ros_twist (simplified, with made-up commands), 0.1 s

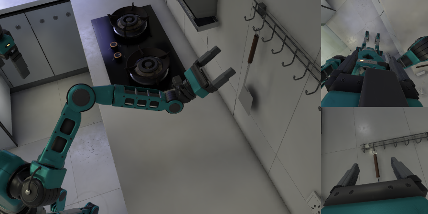R 592 -588 483, 57 -57 59, -71 -71 1, 93. L 283 -24 522, 0 0 -100, 0 -100 0, 94. Camera -115 -789 1196, 52 33 -79, 45 -89 -7

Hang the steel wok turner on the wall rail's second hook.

right_twist: {linear: {x: -0.069, y: 0.067, z: -0.006}, angular: {x: 0.00, y: 0.00, z: 0.00}}
right_gripper: {position: 0.094}
left_twist: {linear: {x: 0.000, y: 0.000, z: 0.000}, angular: {x: 0.00, y: 0.00, z: 0.00}}
left_gripper: {position: 0.094}
